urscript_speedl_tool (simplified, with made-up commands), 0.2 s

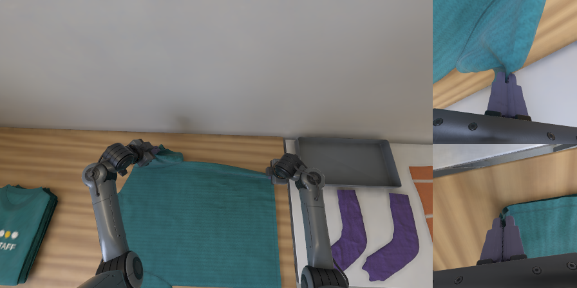R 241 851 182, 0 100 6, -4 6 -100, 6. L -256 781 276, 25 87 41, -63 -18 76, 3. Base. Head 2 69. Camera 899, 0 93 36, 100 0 0

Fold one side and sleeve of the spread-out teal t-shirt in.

right: speedl(in_tool([0.003, 0.032, -0.030, 0.24, -0.01, 0.00]), a=5)
right: rq_move(235)
left: speedl(in_tool([0.015, -0.057, -0.109, -0.06, -0.06, 0.45]), a=5)
left: rq_move(255)
set_base([0.000, 0.000, 0.00])
set_head([0.00, 0.00])
